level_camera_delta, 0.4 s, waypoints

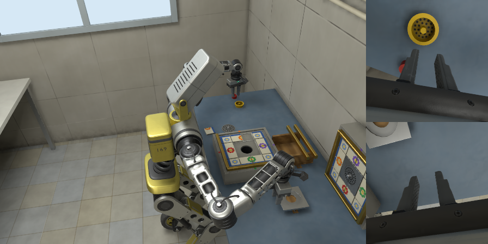R 300 999 765, 0 100 0, 11 0 -99, 28. L 264 1079 1667, 0 100 0, -93 0 -38, 28. Base. Camera 1161, -5 61 79, 100 8 0

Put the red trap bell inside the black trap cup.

R500500500 L503524582501500500500 B500500500
